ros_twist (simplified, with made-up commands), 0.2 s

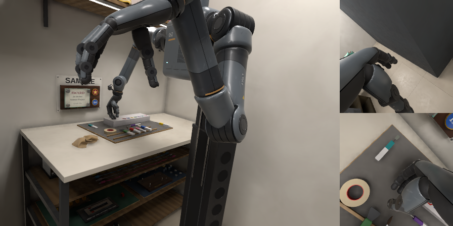R 239 -540 95, -21 43 -88, 44 -76 -48, 21, tips 17 28 124, 25 65 125, 6 66 125, -13 40 67. L 421 358 385, 1 0 -100, -100 0 -1, 96, tips 17 13 122, 29 -106 123, 6 -107 125, -18 -107 121. Base. Camera 502 704 402, -46 -87 -20, -89 44 11

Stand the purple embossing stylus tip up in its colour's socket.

right_twist: {linear: {x: -0.048, y: -0.037, z: 0.001}, angular: {x: -0.12, y: -0.10, z: -0.05}}
right_gripper: {position: 0.016}
right_thumb: {thumb_x: 0.002, thumb_y: 0.008, thumb_z: -0.010}
right_index: {index_x: 0.001, index_y: 0.005, index_z: -0.007}
right_middle: {middle_x: 0.000, middle_y: 0.009, middle_z: -0.007}
right_ring: {ring_x: 0.000, ring_y: 0.004, ring_z: -0.009}
left_twist: {linear: {x: 0.000, y: 0.000, z: 0.000}, angular: {x: 0.00, y: 0.00, z: 0.00}}
left_gripper: {position: 0.096}
left_thumb: {thumb_x: 0.000, thumb_y: 0.000, thumb_z: 0.000}
left_index: {index_x: 0.000, index_y: 0.000, index_z: 0.000}
left_middle: {middle_x: 0.000, middle_y: 0.000, middle_z: 0.000}
left_ring: {ring_x: 0.000, ring_y: 0.000, ring_z: 0.000}
cmd_vel: {linear: {x: 0.000, y: 0.000}, angular: {z: 0.00}}
